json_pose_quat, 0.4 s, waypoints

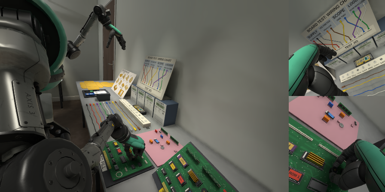R 344 -210 27, 0 -2 -100, 99 -14 0, 5, tips 15 32 124, 16 59 125, 7 45 62, -10 43 56, -22 42 51. L 450 264 498, 0 0 -100, -100 0 0, 96, tips 15 12 123, 21 -106 124, 4 -106 125, -13 -107 122, -28 -104 102. Base. Camera 79 -610 478, 56 77 -31, 82 -57 9
{"right": {"position": [0.344, -0.210, 0.027], "rotation": [0.007, 0.754, 0.657, -0.009], "gripper": 0.005, "thumb": [0.015, 0.032, 0.124], "index": [0.016, 0.059, 0.125], "middle": [0.007, 0.045, 0.062], "ring": [-0.010, 0.043, 0.056], "little": [-0.022, 0.042, 0.051]}, "left": {"position": [0.450, 0.264, 0.498], "rotation": [0.002, 0.707, -0.707, -0.001], "gripper": 0.096, "thumb": [0.015, 0.012, 0.123], "index": [0.021, -0.106, 0.124], "middle": [0.004, -0.106, 0.125], "ring": [-0.013, -0.107, 0.122], "little": [-0.028, -0.104, 0.102]}, "base": [0.000, 0.000, 0.000]}

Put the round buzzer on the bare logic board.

{"right": {"position": [0.344, -0.211, 0.021], "gripper": 0.000, "thumb": [0.016, 0.044, 0.121], "index": [0.018, 0.047, 0.121], "middle": [0.006, 0.045, 0.062], "little": [-0.022, 0.042, 0.050]}}
